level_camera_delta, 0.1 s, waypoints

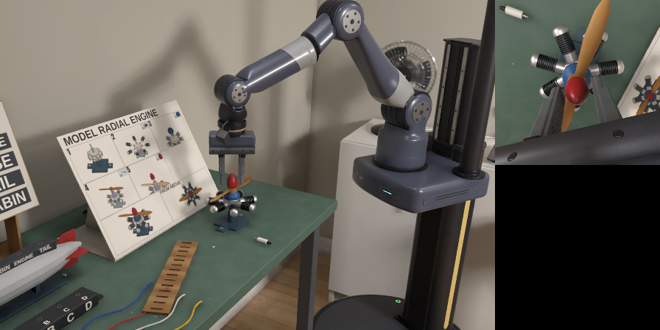R -31 502 1235, 0 100 0, -100 0 -6, 34. Base. Camera 625, 1 35 94, 100 -2 0

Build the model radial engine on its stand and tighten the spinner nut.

R500500500500440500500 B500500500
